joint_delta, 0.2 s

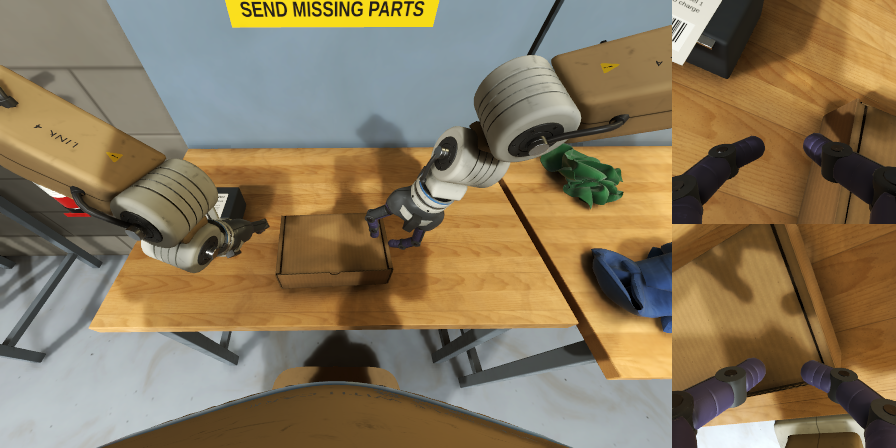R joints 113 21 -116 115 -50 2 -65, 381 -98 138, 15 27 -95, -35 -89 -31, 24, tips 0 -21 145, 0 19 145. L joints 108 15 -128 129 -66 -42 -41, 414 192 100, 60 -1 -80, 37 -89 28, 26, tips 0 22 146, 0 -21 146. Torso joints 497. Base. Head 0 53. Camera 97 0 559, 60 0 -80, 0 -100 0

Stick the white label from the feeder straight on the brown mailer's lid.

R478521517459502538605499t500500501i500500500 L454580505499496411573502t500501500i500499500 B500500500
